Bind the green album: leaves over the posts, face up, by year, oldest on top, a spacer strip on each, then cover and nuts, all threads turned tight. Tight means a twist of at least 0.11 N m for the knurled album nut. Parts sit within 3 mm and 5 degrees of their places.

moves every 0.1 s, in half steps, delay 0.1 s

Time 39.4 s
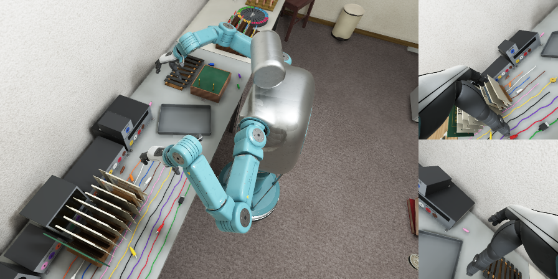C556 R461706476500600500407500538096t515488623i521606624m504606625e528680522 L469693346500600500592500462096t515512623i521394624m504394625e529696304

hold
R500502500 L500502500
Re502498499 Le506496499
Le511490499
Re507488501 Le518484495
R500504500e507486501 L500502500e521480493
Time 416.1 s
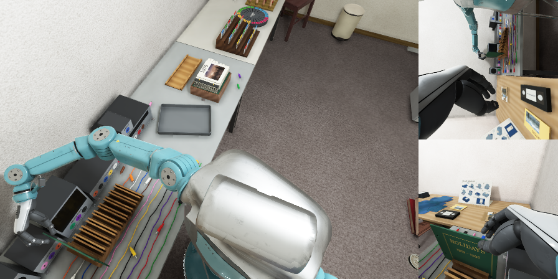C556 R378721293560573466461490408015t515531624i524562625m507562626e420684362 L517703163435573477553521418015t515468625i524438625m506438626e611700189

R500516500
hold
R500502500
hold
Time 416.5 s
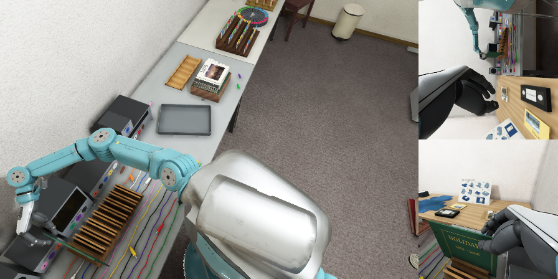C556 R378724293560573467461490408015t515531624i524562625m507562626e420685361 L517703163436573477553521418015t515468625i524438625m506438626e611700189

Rt500505500i500496500m500494500
hold
Rt500505500i500496500m500494500
Rt500505500i500495500m500494499
Rt500505500m500494500
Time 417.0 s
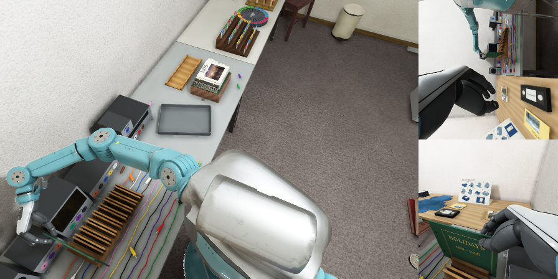C556 R378724293560573467461490408005t515536624i524558625m507556626e420685361 L517703163436573477553521418015t515468625i524438625m506438626e611700189

Rt500505500i500495500
Rt499500500i500495500m500500499
Rt500508497i499497499m499496497
Rt501515494i498494497m499493496
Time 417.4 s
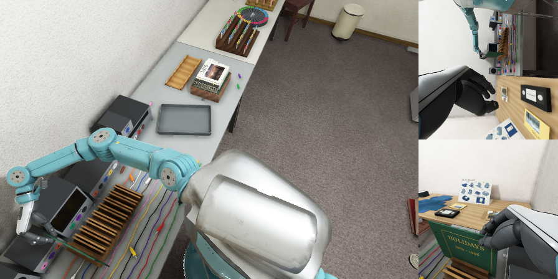C556 R378723293560573467461490408001t515537625i524554626m507553626e420685361 L517703163435573477553521418015t515468625i524438625m506438626e611700189

Rt502522491i498493496m499490495
Ri498492496
Ri498491496
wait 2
R500488500
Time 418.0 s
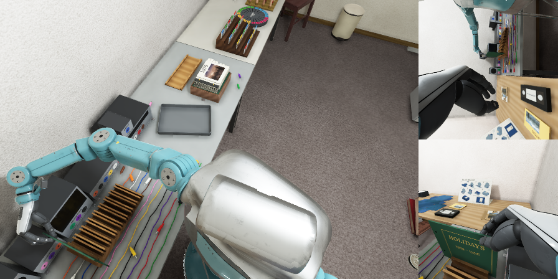C556 R378724293560573467461490408000t516540624i524554625m507553625e420685361 L517703163436573477553521418015t515468625i524438625m506438626e611700189

R500472500
R500450500
R500432500
R500414500
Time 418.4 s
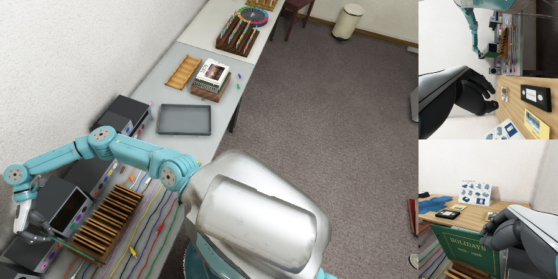C556 R378718293560573467462490408000t515540624i524554625m507552625e420683362 L517703163436573477553521418015t515468625i524438625m506438626e611700189

R502402499
R500396500
R500398500
R502410499500502496500
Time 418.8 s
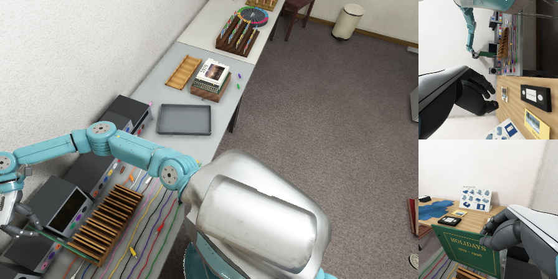C556 R378698293560573467461490408000t516539624i524554625m507552625e419678363 L517703163436573477553521418015t515468625i524438625m506438626e611700189

R504428498504504491500
R507454496509508486500
R511480494512510480500
R512502493515514474500
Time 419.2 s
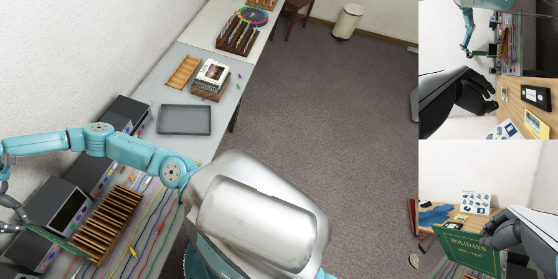C556 R379683293563571467458495409000t516540624i524554625m507552625e418675360 L517703163436573477553521418015t515468625i524438625m506438626e611700189

R514518492518516470500
R515526494518518470500
R517528493518516470500
R517528493520516469500
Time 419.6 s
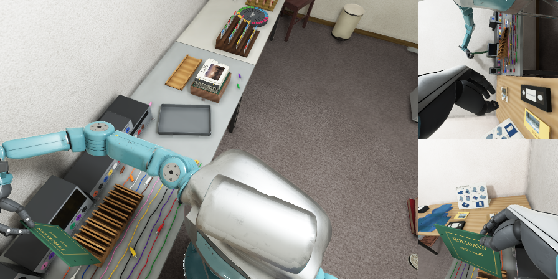C556 R382685291572561468449515415000t516539624i524554625m507552625e418675361 L517704163436573477553521418015t515468625i524438625m506438626e611700189

R516528491520518469500
R517528493520518469500
R517526493518518470500m499492497
R515526494518516470500e504494507
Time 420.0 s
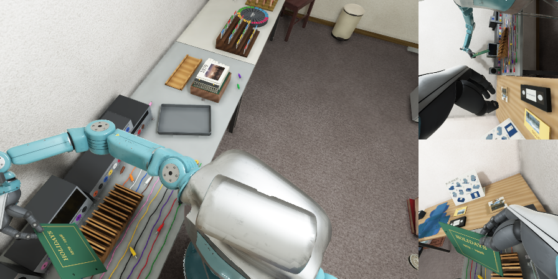C556 R386690289581548466445539426000t516539624i524554625m507552624e419675363 L517703163436573477553521418015t515468625i524438625m506438626e611700189

R515526494520516469500e503492505
R518526495521518471500e504500507
R519528494521518471500e503506505
R518528495518516470500e502502504
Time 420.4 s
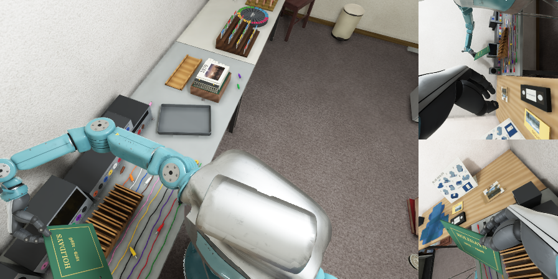C556 R390696288585535461448561440000t516539624i524554625m507552625e420675364 L517704163436573477553521418015t515468625i524438625m506438626e611700189

R517526493518516470500e501500502
R517526493520518469500e501502502
R518526495520518469500e501504502
R518526495518516470500e505506504
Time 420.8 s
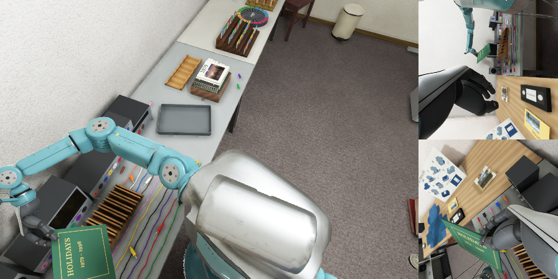C556 R394701286586521454457579457000t516539624i524554625m507552625e420675365 L517703163436573477553521418015t515468625i524438625m506438626e611700189

R518528495518516470500
R519528494520518469500
R519526494520518469500
R520526496520516469500
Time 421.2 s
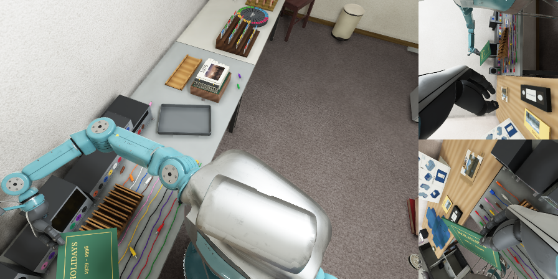C556 R398707285583509445472592473000t516539624i524554625m507552625e421676365 L517704163436573477553521418015t515468625i524438625m506438626e611700189

R520526496520516469500
R519526494518518470500
R519526494518518470500
R519526494520516469500
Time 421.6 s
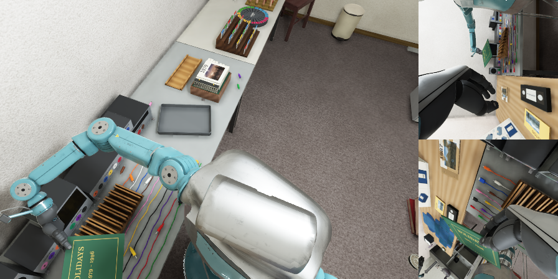C556 R402712283576500436491599489000t515539624i524553625m507552625e421677366 L517703163436573477553521418015t515468625i524438625m506438626e611700189

R520526496520516469500
R518522495517516473500
R516518496514514476500
R512514498511510483500
